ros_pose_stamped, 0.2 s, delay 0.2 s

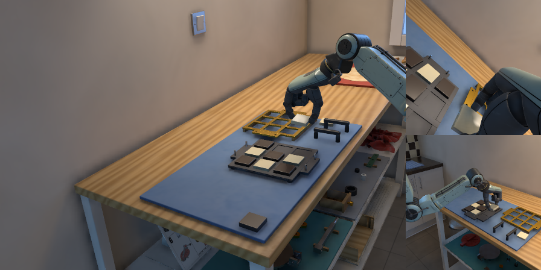R 566 -168 118, 10 -12 -99, 99 4 10, 27, tips 20 24 148, 20 87 150, 8 54 78, -13 51 69. Camera 101 884 559, 58 -71 -39, -79 -60 -9
pose: {position: {x: 0.5656, y: -0.1684, z: 0.1180}, orientation: {x: 0.693, y: 0.716, z: -0.008, w: 0.077}}
gripper: {position: 0.0274}
thumb: {thumb_x: 0.0196, thumb_y: 0.0237, thumb_z: 0.1483}
index: {index_x: 0.0198, index_y: 0.0867, index_z: 0.1500}
middle: {middle_x: 0.0082, middle_y: 0.0537, middle_z: 0.0780}
ring: {ring_x: -0.0133, ring_y: 0.0507, ring_z: 0.0688}

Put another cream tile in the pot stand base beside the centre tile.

pose: {position: {x: 0.5994, y: -0.1082, z: 0.0851}, orientation: {x: 0.683, y: 0.721, z: -0.007, w: 0.114}}
gripper: {position: 0.0124}
thumb: {thumb_x: 0.0204, thumb_y: 0.0290, thumb_z: 0.1478}
index: {index_x: 0.0204, index_y: 0.0806, index_z: 0.1484}
middle: {middle_x: 0.0082, middle_y: 0.0537, middle_z: 0.0779}
ring: {ring_x: -0.0132, ring_y: 0.0508, ring_z: 0.0687}
